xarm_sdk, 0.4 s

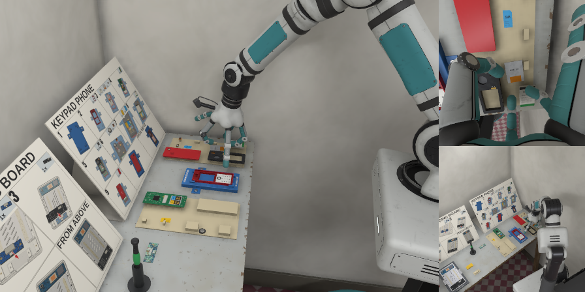R 597 -228 797, 19 -5 -98, -73 -68 -10, 50, tips 0 -33 134, 112 -36 129, 19 26 134, -20 27 134, -113 -37 129. Camera 332 740 1439, 22 -81 -55, -95 -29 5
arm.set_servo_cartesian([596.7, -227.7, 797.4, -174.1, -9.5, -48.1])
arm.set_gripper_position(268)
arm.move_thumb(0.0, -33.2, 133.8)
arm.move_index(112.4, -36.2, 129.4)
arm.move_middle(18.9, 26.5, 133.8)
arm.move_ring(-19.6, 26.5, 133.6)
arm.move_little(-112.8, -36.5, 128.9)

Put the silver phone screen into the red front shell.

arm.set_servo_cartesian([607.9, -232.6, 767.5, -177.5, 0.6, -51.4])
arm.set_gripper_position(267)
arm.move_thumb(0.0, -33.3, 133.8)
arm.move_index(112.4, -35.8, 129.4)
arm.move_middle(18.6, 26.2, 134.0)
arm.move_ring(-19.3, 26.3, 133.8)
arm.move_little(-112.9, -36.5, 128.8)
